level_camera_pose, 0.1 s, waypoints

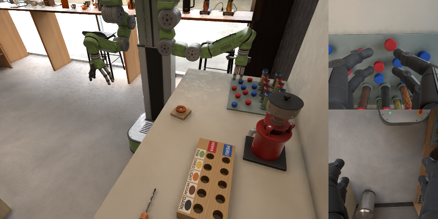R -435 613 1144, 0 100 0, 92 0 -40, 126, tips 18 -74 147, 18 74 147, -18 74 147, -18 -74 147. L 436 597 1091, -1 100 0, 37 0 93, 33, tips 18 24 146, 18 -24 147, -18 -24 147, -18 24 147. Base. Camera 711, -2 61 79, 100 3 0
R391653536500600500592500460126t500500500i500500500m500500500r500500500 L609649523499600500537500593033t500500500i500500500m500500500r500500500 B500500500

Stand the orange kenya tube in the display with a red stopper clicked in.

L609658527499600500537500593033t500501500i500499500m500499500
